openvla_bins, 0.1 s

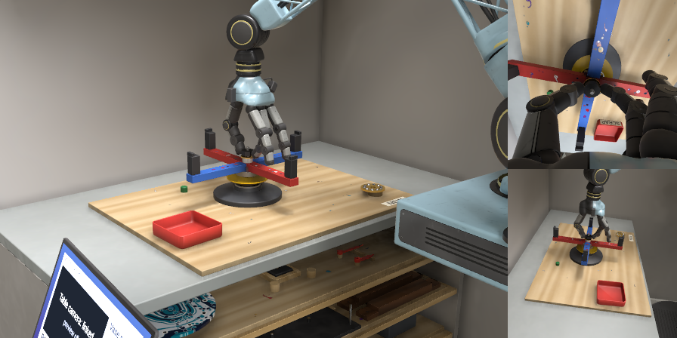R -13 -52 1613, 0 96 29, 74 20 -65, 27, tips 0 -27 176, 30 94 176, 0 24 178, -30 94 176. Camera 559, 0 -96 -29

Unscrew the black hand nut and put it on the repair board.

128 128 128 128 163 139 48 128 127 129 128 128 128 128 128 128 128 128 128
